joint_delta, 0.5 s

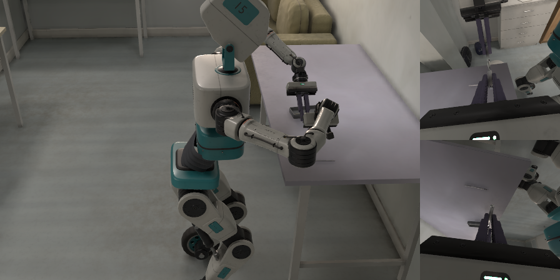R joints 92 50 -90 113 -68 57 -32, 419 -44 181, 0 63 -77, -100 0 0, 10. L joints -58 128 43 112 -16 36 -85, 419 78 179, 0 -80 -60, -100 0 0, 13. Torso joints 292. Base. Camera -108 -1728 1244, 5 84 -54, 100 -6 0

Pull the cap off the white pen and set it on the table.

R500500500500500500500490 L513466485491489537489487 B500500500
